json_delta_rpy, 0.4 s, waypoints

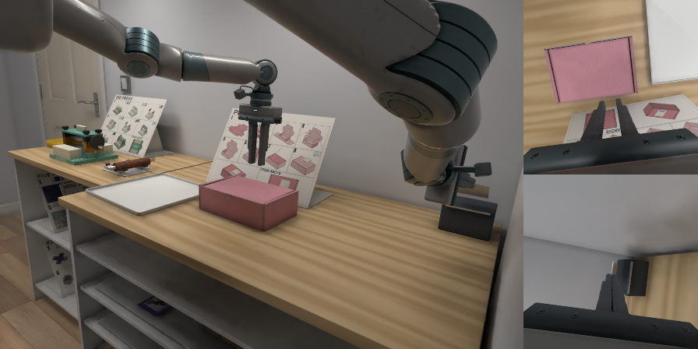R 823 -570 156, 93 -24 -29, -30 1 -95, 0. L 726 -16 135, -5 1 -100, 3 100 1, 26. Base. Camera -125 -638 375, 79 56 -26, 58 -81 4

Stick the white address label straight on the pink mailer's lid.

{"right": {"position": {"x": -59.9, "y": 134.0, "z": -0.3}}, "left": {"position": {"x": -0.1, "y": -0.1, "z": 0.1}}}
